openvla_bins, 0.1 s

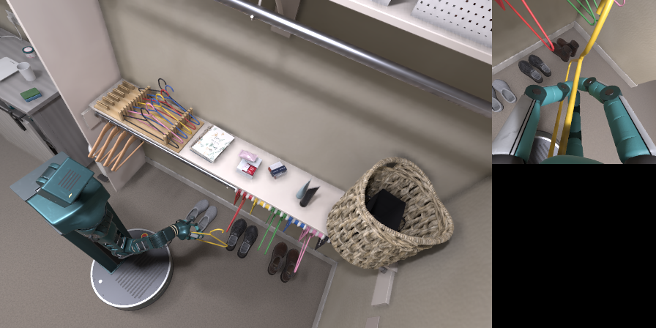R -240 370 1439, 67 38 64, -7 89 -45, 3, tips 0 -5 150, 9 5 155, -11 6 154. Base. Camera 2320, 14 -54 -83

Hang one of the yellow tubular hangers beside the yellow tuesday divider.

128 128 128 128 128 128 1 128 128 128 128 128 128 128 128 128 133 128 128
